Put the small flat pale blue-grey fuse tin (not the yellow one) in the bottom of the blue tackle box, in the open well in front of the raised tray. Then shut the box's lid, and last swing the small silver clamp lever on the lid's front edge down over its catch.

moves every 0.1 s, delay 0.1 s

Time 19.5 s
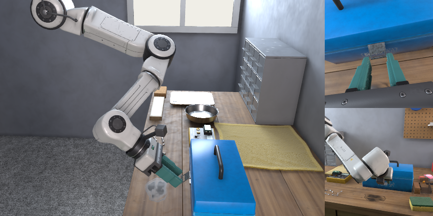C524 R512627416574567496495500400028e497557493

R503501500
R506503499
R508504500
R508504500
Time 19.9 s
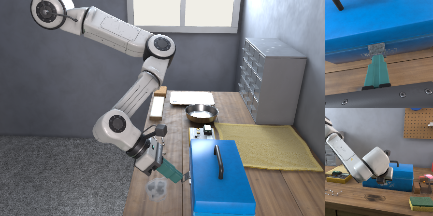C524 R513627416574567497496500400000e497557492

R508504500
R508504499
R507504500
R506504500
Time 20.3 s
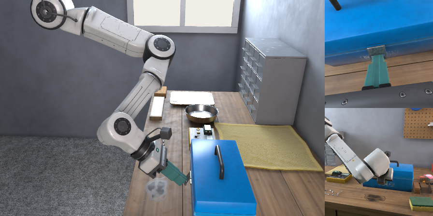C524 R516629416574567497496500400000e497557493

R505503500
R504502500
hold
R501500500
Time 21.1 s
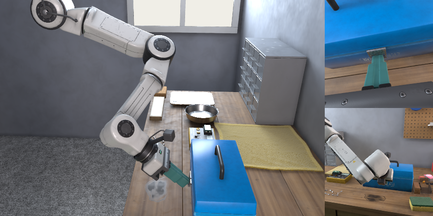C524 R518630416574567497496500400000e497558493

R498503499
R500503500
R501503500
R501503500
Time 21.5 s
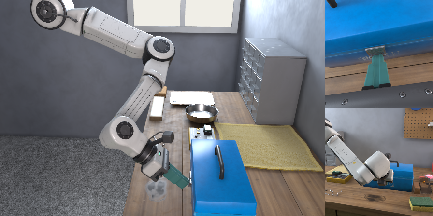C524 R517632416574567497496500400000e497558493

R501502500
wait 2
R492497501500500501540
R483490501500500501540
R474477501501500504540e504490501
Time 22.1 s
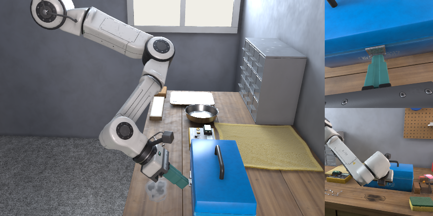C524 R516631416574567497496500400000e497559493

R471467501501500508540e508477499
R476461502501500513540e512464502
R483461502501500516540e511466508
R488464501502500516540e508474511
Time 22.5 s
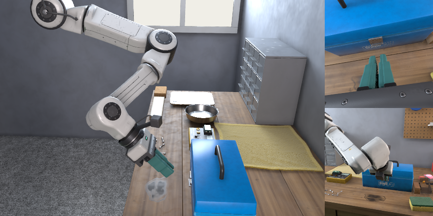C524 R506619416567575497495500400013e500550493

R489470500501500514540
R492478500501500510540
R495486501501500506540
R498493501501500503540
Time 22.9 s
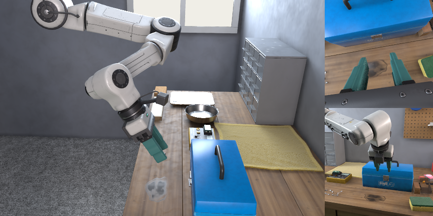C524 R501607417551586497495500400049e502542497

R500498500500500501536
hold
R500500500
hold
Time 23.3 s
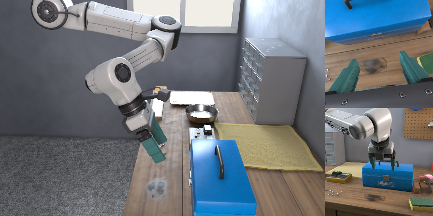C524 R501605417548587498495500400085e502541498

hold
hold
hold
hold
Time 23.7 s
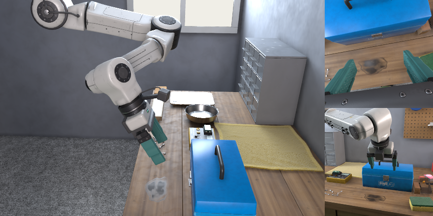C524 R501605417549587498495500400094e502541498

hold
hold
hold
hold
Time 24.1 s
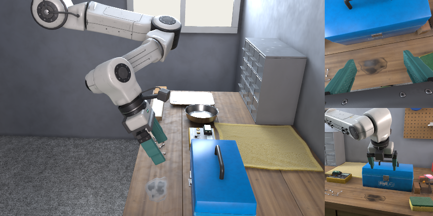C524 R501605417549587498495500400094e502541498

done
